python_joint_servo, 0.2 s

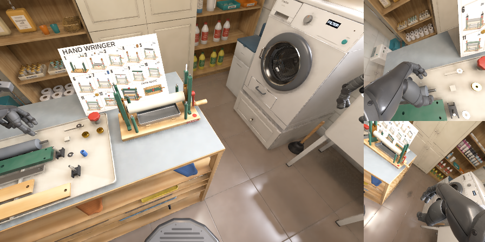R joints 75 101 -50 122 103 -72 4, 329 -399 1164, 0 0 -100, 94 34 -1, 33, tips 15 23 125, 23 71 126, 6 71 126, -10 40 66, -22 39 59. L joints 88 82 -102 81 84 -52 44, 444 567 945, -7 -28 -96, -78 -58 23, 56, tips 15 -11 124, 24 -82 125, 6 -82 125, -10 -40 66, -21 -39 59. Torso joints 351. Base. Head 0 50. Camera 70 0 1439, 64 0 -77, 0 -100 0
right.servo_j([1.301, 1.764, -0.878, 2.122, 1.796, -1.256, 0.076])
right.gripper.move(0.033)
right.move_thumb(0.015, 0.023, 0.125)
right.move_index(0.023, 0.071, 0.126)
right.move_middle(0.006, 0.071, 0.126)
right.move_ring(-0.010, 0.040, 0.066)
right.move_little(-0.022, 0.039, 0.059)
left.servo_j([1.538, 1.437, -1.776, 1.414, 1.461, -0.904, 0.760])
left.gripper.move(0.056)
left.move_thumb(0.015, -0.011, 0.124)
left.move_index(0.024, -0.082, 0.125)
left.move_middle(0.006, -0.082, 0.125)
left.move_ring(-0.010, -0.040, 0.066)
left.move_little(-0.021, -0.039, 0.059)
torso.move(0.351)
base.move(0.000, 0.000, 0.000)
head.move(-0.001, 0.873)

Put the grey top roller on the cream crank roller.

right.gripper.move(0.032)
right.move_index(0.023, 0.070, 0.126)
right.move_little(-0.021, 0.039, 0.059)
left.servo_j([1.523, 1.449, -1.764, 1.325, 1.540, -0.918, 0.554])
